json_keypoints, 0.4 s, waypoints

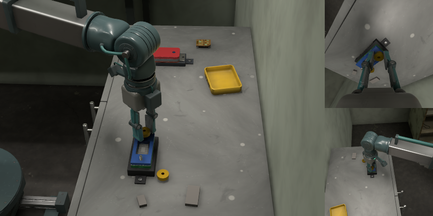R 699 -438 856, 0 0 -100, 78 63 0, 25. Base. Camera 697 -1208 1566, 5 76 -64, 100 -8 -3
{"arm": {"points": [699.1, -437.4, 976.5, 681.9, -451.9, 856.5, 716.8, -423.7, 856.5]}, "base": [0.0, 0.0, 0.000]}

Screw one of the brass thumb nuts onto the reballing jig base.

{"arm": {"points": [699.2, -437.6, 974.5, 682.0, -443.1, 854.4, 717.0, -433.1, 854.5]}, "base": [-0.5, 0.1, 0.000]}
